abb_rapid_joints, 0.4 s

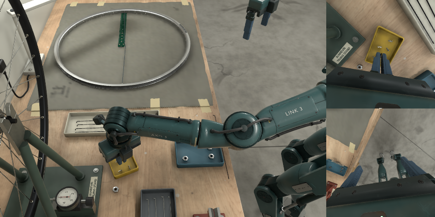R joints 104 3 -82 83 103 -100 82, 412 64 263, 0 0 -100, 0 -100 0, 110. L joints 58 58 -35 34 64 -85 -44, 480 651 39, 13 -3 -99, -21 -98 0, 5. Torso joints 439. Camera 52 930 796, 46 -51 -73, -74 -68 0
T_ROB_R: MoveAbsJ [104.0,2.8,-81.7,82.5,102.9,-100.5,81.8], vmax, fine, tool0;
T_ROB_R: g_MoveTo 110.0;
T_ROB_L: MoveAbsJ [57.9,57.6,-35.5,33.8,64.3,-84.8,-44.2], vmax, fine, tool0;
T_ROB_L: g_MoveTo 4.9;
Set_torso [439.4];

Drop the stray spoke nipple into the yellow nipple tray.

T_ROB_L: MoveAbsJ [58.2,56.7,-35.5,31.5,63.9,-83.3,-45.5], vmax, fine, tool0;
T_ROB_L: g_MoveTo 0.0;
